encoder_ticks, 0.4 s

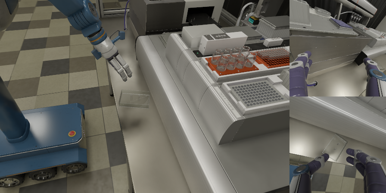R joints 149 33 121 72 24 -33, 549 -359 141, 44 -14 -89, 28 -92 28, 43, tips 0 -31 146, 12 29 146, -12 29 147. L joints 148 41 117 106 -30 -65, 631 236 256, 76 -53 -36, -48 -84 25, 126, tips 0 75 145, 12 -74 147, -12 -74 147. Torso joints 706. Camera 469 -932 589, 20 68 -70, 97 -25 3
3739,2420,3419,2873,2326,1670,43,0,-31,146,12,29,146,-12,29,147,3734,2513,3374,3255,1709,1311,126,0,75,145,12,-74,147,-12,-74,147,706

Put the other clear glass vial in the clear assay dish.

3812,2455,3493,2884,2385,1654,43,0,-31,145,12,29,146,-12,30,146,3733,2511,3374,3255,1708,1311,126,0,75,145,12,-74,147,-12,-74,147,706
